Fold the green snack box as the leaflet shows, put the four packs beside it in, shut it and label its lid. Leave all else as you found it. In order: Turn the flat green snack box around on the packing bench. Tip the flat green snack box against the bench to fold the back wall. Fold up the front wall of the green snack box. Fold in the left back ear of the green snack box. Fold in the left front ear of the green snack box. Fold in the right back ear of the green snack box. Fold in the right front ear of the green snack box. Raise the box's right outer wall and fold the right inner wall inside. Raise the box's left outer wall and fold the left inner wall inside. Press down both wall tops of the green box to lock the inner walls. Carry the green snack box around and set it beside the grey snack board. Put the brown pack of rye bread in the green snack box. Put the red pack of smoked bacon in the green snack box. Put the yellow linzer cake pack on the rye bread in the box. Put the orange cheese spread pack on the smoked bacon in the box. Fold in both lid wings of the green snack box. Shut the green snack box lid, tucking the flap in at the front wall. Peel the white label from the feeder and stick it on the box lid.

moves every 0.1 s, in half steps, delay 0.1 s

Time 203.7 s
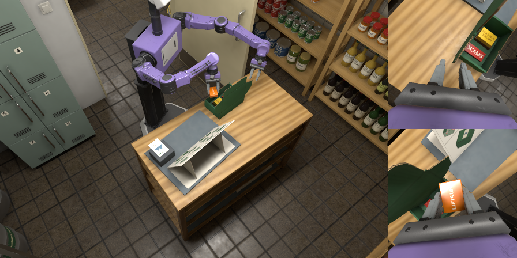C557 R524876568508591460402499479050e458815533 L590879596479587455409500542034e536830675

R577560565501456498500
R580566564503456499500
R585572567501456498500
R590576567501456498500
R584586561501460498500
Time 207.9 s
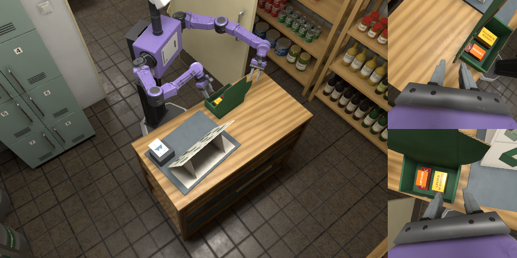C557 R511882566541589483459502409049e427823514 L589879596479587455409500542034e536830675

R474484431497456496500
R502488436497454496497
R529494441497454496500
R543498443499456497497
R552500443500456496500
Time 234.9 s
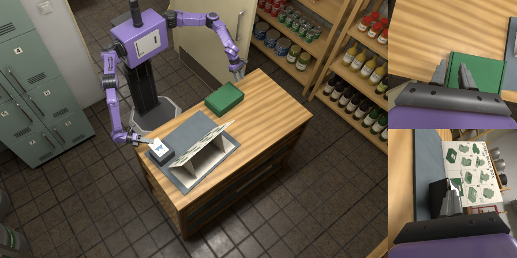C557 R425901491597521492519404480000e369821545 L568884599531588465425500434032e522838697

R471424555
R506436570499500497500e483414525
R551458578e504434524
R585484584497500496500
R600498587
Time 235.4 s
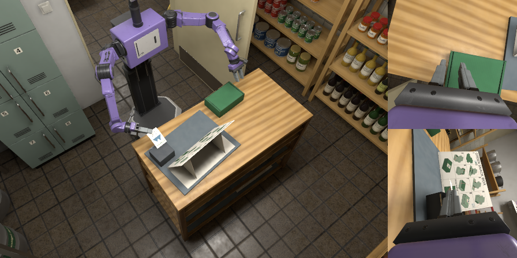C557 R426890503598520491518404481000e366807549 L567883599531588465425500434032e522838697

R603506591496500498500
R601506590
R598506591497500496500
R598506591
R601504590497500496500
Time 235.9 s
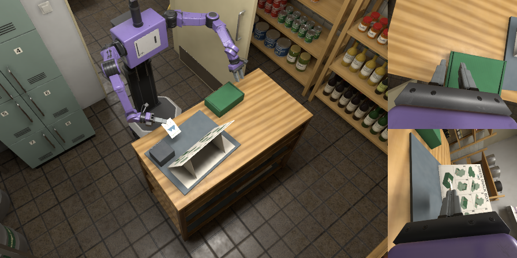C557 R448891521598518490516403483000e375803552 L567884599531588465425500434032e522838697

R601502590
R602500588496502498500
R602498588
R602498586
R605498585499500497500
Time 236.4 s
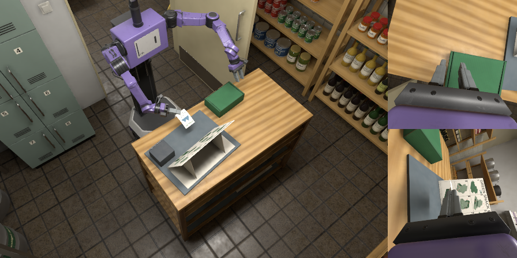C557 R472891541598516489515402485000e389804558 L568884599531588465425500434032e522838697

R605500585497500496500
R605498585
R603498584497502496500
R602496586497502496500
R602496588
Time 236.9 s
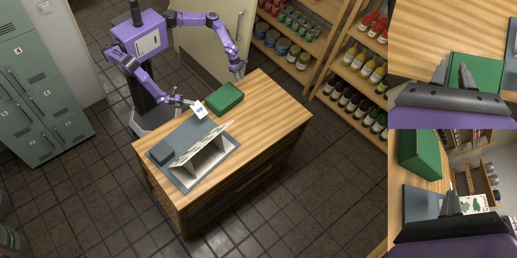C557 R494891558598514488512402486000e403808566 L568884599531588465425500434032e522838697

R602496588496502498500
R601494585
R602496586496502498500e550536547
R602496586e539556526
R601500585497500496500e533570519
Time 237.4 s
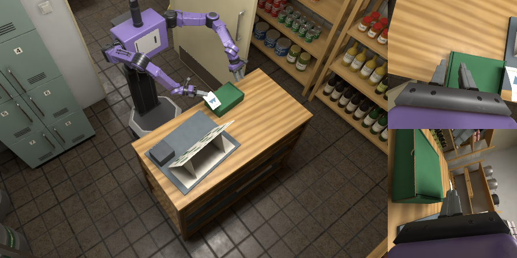C557 R514890575598512487511401488000e413813574 L568884599531588465425500434032e522838697

R596514581e530592512
R587528572497500496500e528608516
R558528549e517586511
R529516523e510550507
Re502516501
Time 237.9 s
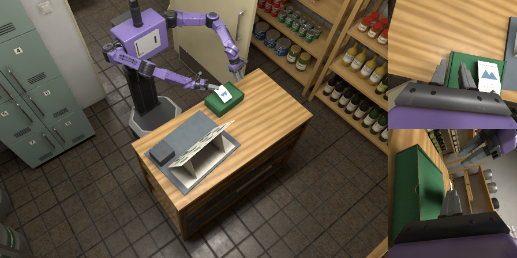C557 R532894590599510486509401489000e419831578 L568884599531588465425500434032e522838697

hold
R499500497
hold
R498510495504500504500
R493528492513498513500
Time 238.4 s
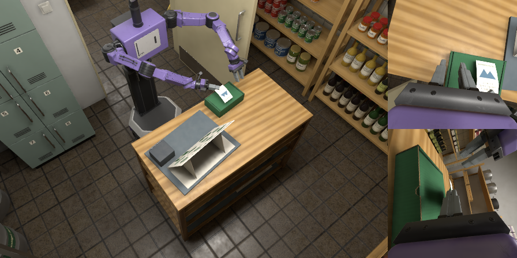C557 R533895590599511486509401489000e419833578 L568884599531588465425500434032e522838697

R489540490520498519500
R488542496522498520500
R491534500515498514500
hold
R497508501503500504500
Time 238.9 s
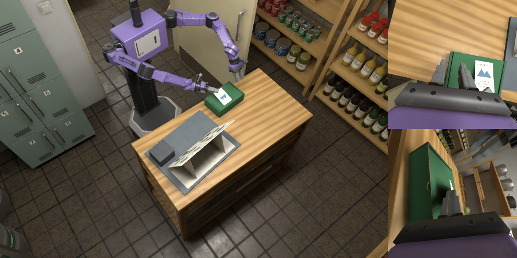C557 R531902589597522490520404478000e417834575 L567884599531588465425500434032e522838697

hold
hold
hold
L474518467
L450536435
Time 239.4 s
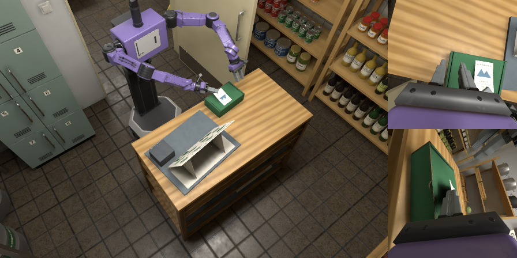C557 R531902589597523489521405477000e417834575 L567884598531588465425500434032e522838697

L429552409
L426554401
L423556402e485530417
L425556407
L443556430
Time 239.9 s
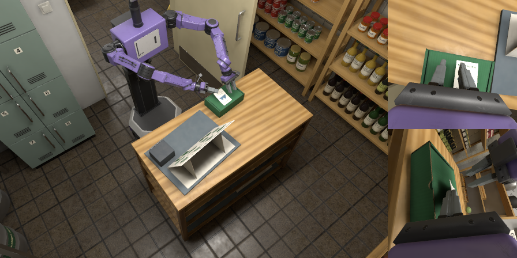C557 R531902589597523489521405477000e417834575 L553894581531589465425500434032e520841684

L462556455
L484554479
L495550493
R501492503 L498534499
R497486501500500500513
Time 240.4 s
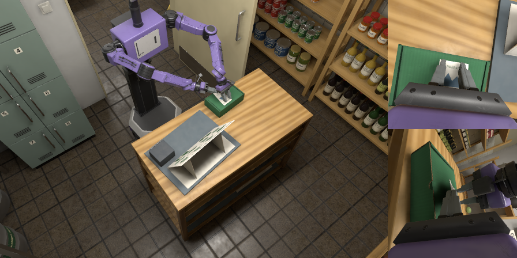C557 R531902589597523490521405477000e417834575 L547906573531588465425500434032e517848675

R477486502
R451490505 L499500502
R432494493 L494482508
R427492477 L486470515
R432486444 L472472529
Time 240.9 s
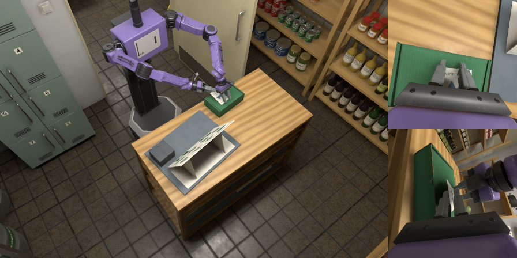C557 R523900589597523489521405477013e415830572 L546905574531588465425500434032e517848675

R440480414 L463488540
R446476393 L469514536
R448472388 L480528522
R451454396 L486510515
R453434405500500500540 L482484518
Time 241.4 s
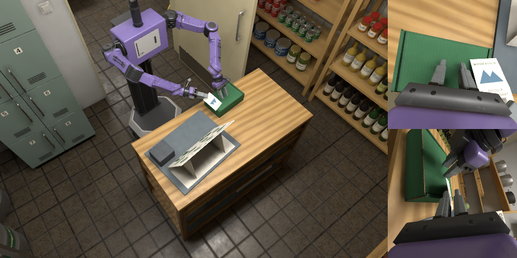C557 R511895571597523489521405477013e403823561 L541905580531588465425500434032e519847682

R453416414500500500540 L471474532
R456416422500500500540 L461488543
R468438447500500500514 L466514537
L480528522
L495504506e499508506
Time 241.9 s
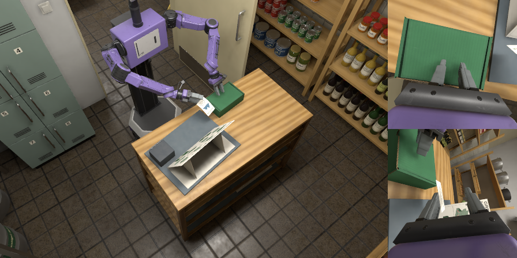C557 R502880555597524490521405477060e385813553 L534904587531588465425500434032e521846689

L502466505
L514430529
L526414560500500500528
L538410586
R499498502 L546408596
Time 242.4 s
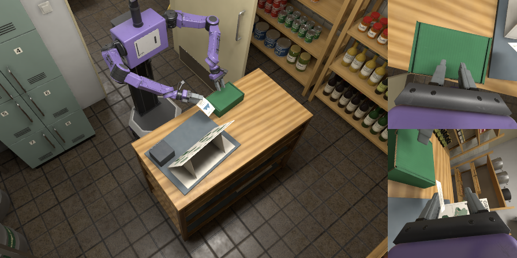C557 R502880554597524490521405477060e385813552 L538893595531588465425500434032e522841698

L550408598
L546414592
L532438567
hold
hold
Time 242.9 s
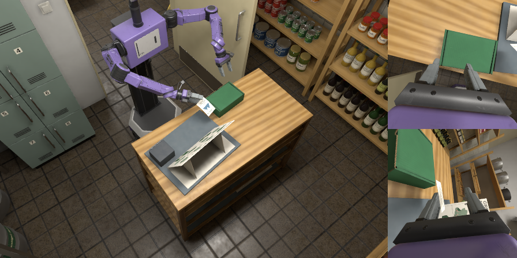C557 R502880555597524490521405477060e385813552 L546877611531588464425500434060e520835714

L502498501
hold
hold
hold
hold
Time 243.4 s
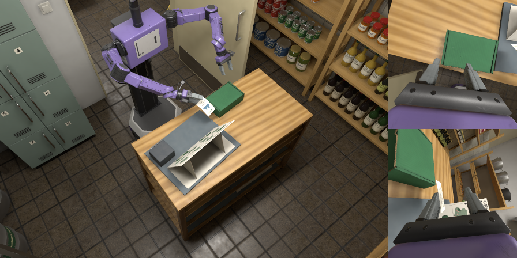C557 R502880554597524490521405477060e385812552 L546877611531588465425500434060e520835714

hold
hold
L519506485
R500500500500500500460 L537512471500500500472
R500500500500500500460 L549518459
R501500498500500500460 L553520455
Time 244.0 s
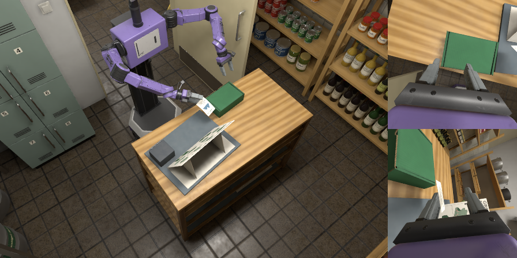C557 R502880555597524489521405477060e385812552 L549878609531588465425500434052e521835711

R500500500500500500470 L554520453e506516447
L554518453
L553518455
R503500504 L553516457
R521508526497500496500 L537512469
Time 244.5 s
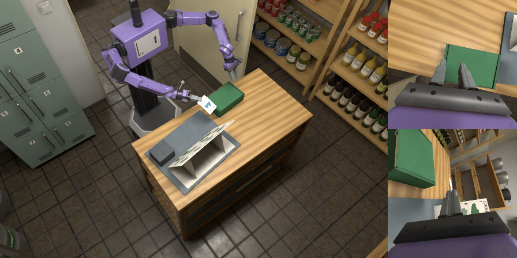C557 R502880554597524489521405477000e385812553 L560882599531589465425500434032e522837700

R541514552495500493500
R559520576491500491500
R566520584489502490500
R565522585489502490500
R564524583489502490500
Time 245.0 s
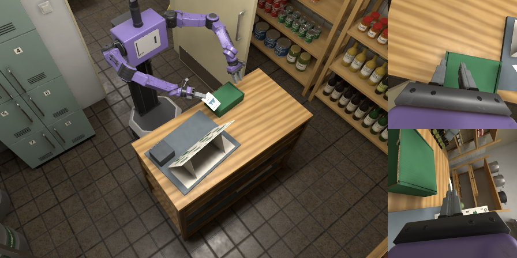C557 R510883564598519489517403481000e396816558 L565883595531588465425500434032e522838695

R562524582489502490500
R563524580491502491500
R561526575492500494500
R557528566496500496500
R551530554
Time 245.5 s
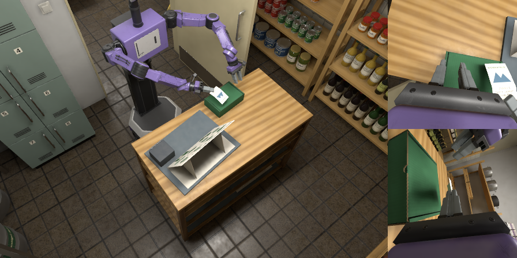C557 R526889583598511486510401489000e414826571 L565883596531588465425500434032e522838695

R545532544
R530524530
hold
R504504504
hold
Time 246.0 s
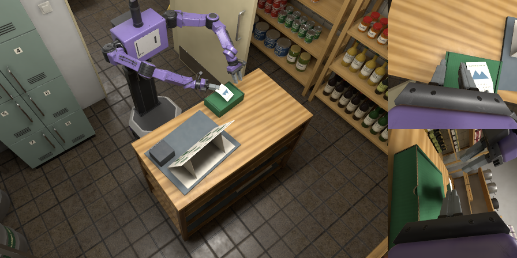C557 R533893590598510486509401489000e419833577 L565883596531588465425500434032e522838695

hold
hold
R496506500500516504500e505502509
R494512499503528508500e507510512
R492526503508532515500e506524510
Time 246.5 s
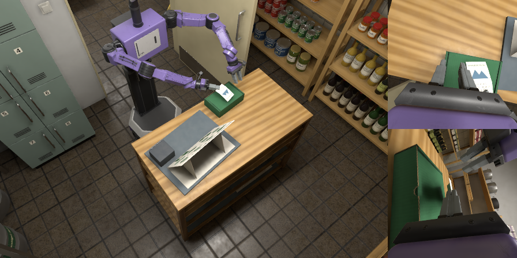C557 R533894590598511484509401489000e419833577 L565884595531588465425500434032e522838695

R493534501512526517500e501530503
R493540501515516519500e497528496
R492538503514506516500e495518493
R494526504513502511500e495510493
R496512503506500505500 L500500500
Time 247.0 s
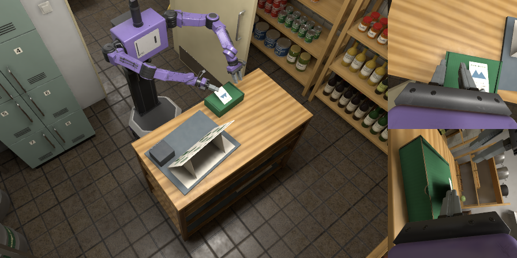C557 R531901590592525470519404478000e419838578 L565884596531588465425500434032e522838695

hold
hold
hold
R500500500 L478518472
L458536446
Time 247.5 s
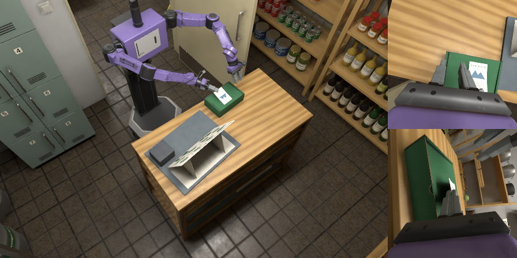C557 R531902591592527471520405477000e419838578 L565884596531588465425500434032e522838695

L440552423
L436556417
L434556416
L438558423
L453552441
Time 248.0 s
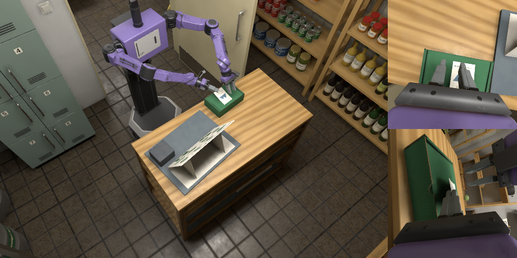C557 R531902591592527471520405477000e419838578 L553894580531589465425500434032e520842683

L471546463
L486540482
L495536493
L498534499
L499532502
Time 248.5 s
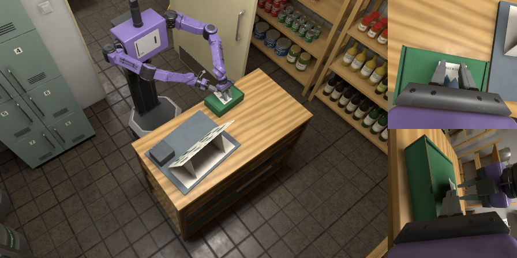C557 R531902591592527471520405477000e419838578 L548904574531588465425500434032e517846675

L499522502
L500512500
hold
hold
hold
